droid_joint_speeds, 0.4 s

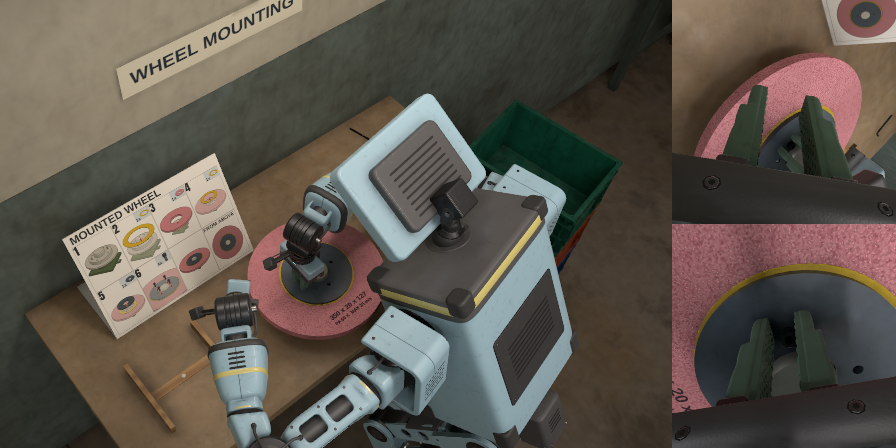R joints 117 -8 -86 86 -92 94 15, 407 133 108, 0 1 -100, 98 -20 0, 17. L joints 111 85 -71 127 -78 64 -103, 451 304 192, 37 -46 -81, 45 -67 59, 25. Torso joints 375. Base. Camera -183 931 1733, 31 -49 -81, -79 -61 6

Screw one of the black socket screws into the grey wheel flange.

[0.00, 0.01, 0.00, -0.14, 0.00, 0.00, -0.15, 0.86, -0.01, -0.01, -0.01, -0.03, 0.00, 0.00, -0.02, 0.77, 0.000, 0.000, 0.000, 0.001]
